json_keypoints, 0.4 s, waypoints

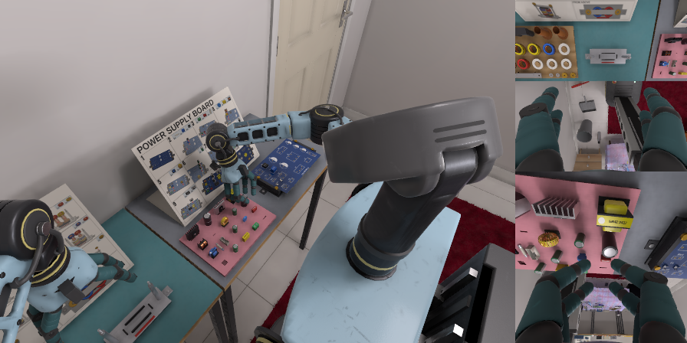R 440 -187 87, -41 -4 -91, 11 -99 -1, 26, tips 18 -21 130, 19 21 130, -19 19 130, -19 -19 130. L 383 281 319, 0 0 -100, 0 -100 0, 112, tips 19 66 131, 19 -66 131, -19 -66 131, -19 66 131. Base. Camera 70 247 814, 41 -55 -73, -79 -61 2
{"right": {"points": [489.4, -182.9, 196.6, 437.8, -164.5, 87.4, 442.8, -210.1, 87.0], "thumb": [18.5, -21.4, 130.5], "index": [18.6, 20.7, 130.5], "middle": [-18.6, 19.0, 130.0], "ring": [-18.6, -19.0, 130.1]}, "left": {"points": [383.6, 281.5, 439.0, 383.4, 215.5, 319.1, 383.4, 347.2, 318.9], "thumb": [18.6, 66.1, 131.0], "index": [18.6, -66.1, 131.0], "middle": [-18.6, -66.1, 131.0], "ring": [-18.6, 66.1, 131.0]}, "base": [0.0, 0.0, 0.000]}

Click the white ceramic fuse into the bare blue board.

{"right": {"points": [459.3, -107.5, 211.6, 415.2, -119.8, 99.3, 436.8, -147.0, 99.2], "thumb": [18.5, -18.8, 130.1], "index": [18.6, 16.0, 129.6], "middle": [-18.6, 15.9, 129.7], "ring": [-18.6, -16.1, 129.7]}, "left": {"points": [383.6, 282.4, 438.8, 383.5, 216.3, 318.9, 383.4, 348.0, 318.7]}, "base": [0.1, -0.1, 0.000]}
